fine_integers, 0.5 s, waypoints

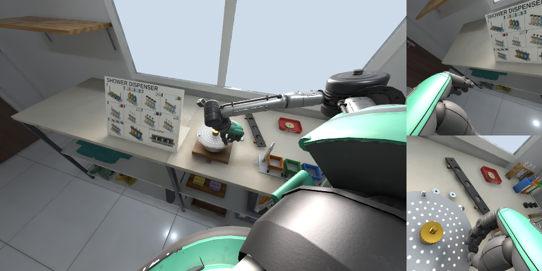R 359 -349 109, 1 -1 -100, -4 -100 1, 10, tips 8 33 124, 24 54 124, 6 62 126, -10 43 56, -22 42 51. L 382 197 391, 0 0 -100, -100 0 0, 96, tips 15 12 123, 21 -106 124, 4 -106 125, -13 -107 122, -28 -104 102. Base. Head -32 45. Camera 84 -42 554, 58 -37 -73, -53 -85 2
35868,-34880,10914,31316,-621,169,1050,827,3288,12377,2397,5449,12420,632,6226,12576,-997,4257,5586,-2175,4189,5060,38162,19699,39065,22208,-22207,5,9600,1511,1200,12309,2106,-10570,12422,399,-10625,12528,-1252,-10686,12156,-2814,-10441,10219,0,0,0,-5566,7848

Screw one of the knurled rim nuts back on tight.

35724,-34907,11076,31366,-715,49,1368,851,3162,12390,2441,5659,12444,640,6335,12575,-1001,4225,5596,-2101,4109,5102,38040,19633,39114,22218,-22212,7,9600,1511,1200,12309,2106,-10570,12422,399,-10625,12528,-1252,-10686,12156,-2814,-10441,10220,-3,-8,-4,-5570,7841
